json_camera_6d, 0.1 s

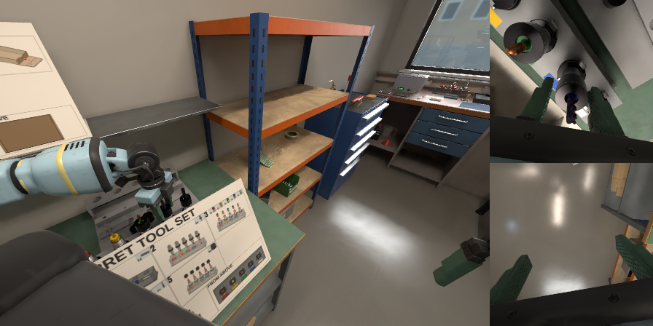R 361 194 246, -1 81 58, -87 -30 40, 110. L -261 154 569, 0 81 58, 15 -58 80, 47. Base. Camera 605, 0 -81 -58
{"right": {"position": [0.361, 0.194, 0.246], "rotation": [-0.497, 0.503, -0.707, -0.868, -0.298, 0.398], "gripper": 0.110}, "left": {"position": [-0.261, 0.154, 0.569], "rotation": [-0.988, -0.087, 0.127, 0.154, -0.576, 0.803], "gripper": 0.047}, "base": [0.000, 0.000, 0.000]}

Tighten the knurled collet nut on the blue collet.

{"right": {"position": [0.361, 0.194, 0.246], "rotation": [-0.497, 0.503, -0.707, -0.868, -0.298, 0.398], "gripper": 0.110}, "left": {"position": [-0.261, 0.154, 0.569], "rotation": [-0.992, 0.078, -0.101, -0.128, -0.579, 0.805], "gripper": 0.007}, "base": [0.000, 0.000, 0.000]}
